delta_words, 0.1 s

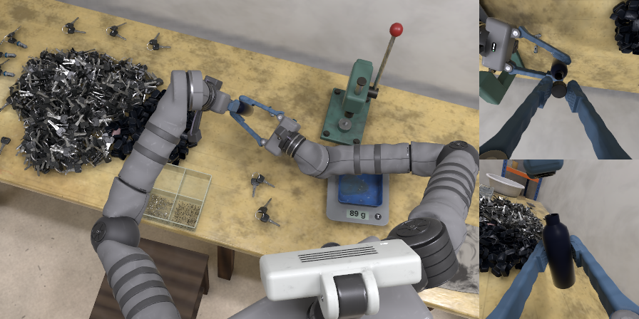R 41 1385 804, -78 3 63, 53 -51 68, 28. L 6 1290 759, 35 86 38, -87 13 48, 21. Camera 2303, 3 90 43, 100 -3 0

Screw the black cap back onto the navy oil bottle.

R right 0 tipaway 0 close 28 L right 6 down 15 away 6 close 21
